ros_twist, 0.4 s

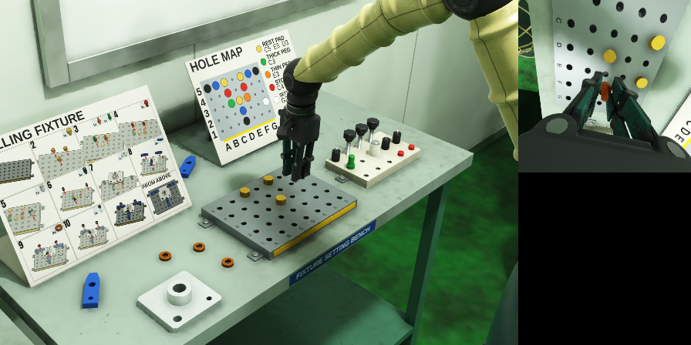R 662 -405 100, 0 0 -100, 87 -49 0, 18. Camera 290 883 913, 29 -80 -53, -93 -36 3

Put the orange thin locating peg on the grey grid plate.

twist: {linear: {x: 0.006, y: 0.013, z: -0.072}, angular: {x: -0.01, y: -0.01, z: 0.19}}
gripper: {position: 0.000}
